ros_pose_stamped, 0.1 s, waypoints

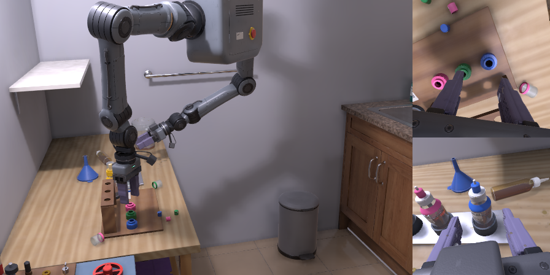R 436 52 96, 53 76 -37, 82 -57 0, 64. L 67 504 113, 0 0 -100, -18 98 0, 52. Base. Camera -843 1400 717, 53 -79 -31, -84 -55 -3
right_pose: {position: {x: 0.4362, y: 0.0518, z: 0.0961}, orientation: {x: -0.735, y: -0.383, z: -0.496, w: 0.259}}
right_gripper: {position: 0.0638}
left_pose: {position: {x: 0.0669, y: 0.5044, z: 0.1126}, orientation: {x: 0.093, y: -0.996, z: 0.000, w: 0.002}}
left_gripper: {position: 0.0524}
base: {forward: 0.0000, left: 0.0000, turn_left: 0.000}

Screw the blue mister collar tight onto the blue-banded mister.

right_pose: {position: {x: 0.4358, y: 0.0507, z: 0.0969}, orientation: {x: -0.739, y: -0.383, z: -0.493, w: 0.253}}
right_gripper: {position: 0.0609}
left_pose: {position: {x: 0.0559, y: 0.5172, z: 0.0897}, orientation: {x: 0.131, y: -0.991, z: 0.001, w: 0.002}}
base: {forward: -0.0001, left: 0.0001, turn_left: 0.000}
